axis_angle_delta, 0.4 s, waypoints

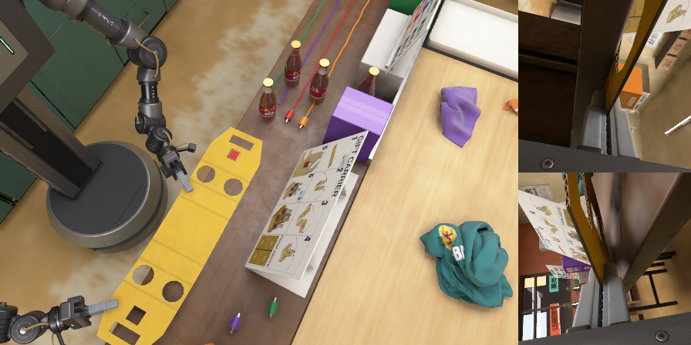R 579 -340 37, 73 66 -15, 0 -22 -98, 1. L 578 51 1, 86 -50 0, 0 0 100, 1. Base. Camera 965 -214 1125, -18 34 -92, 89 45 -1

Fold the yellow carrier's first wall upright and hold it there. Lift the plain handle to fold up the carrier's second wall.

right position: 0.0 5.1 8.8; rotation: -1.00 0.03 0.01 32.1; gripper: 0.0
left position: -0.1 -0.1 -0.1; rotation: 0.04 0.72 -0.70 0.6; gripper: 0.0
base: -0.1 0.0 0.0
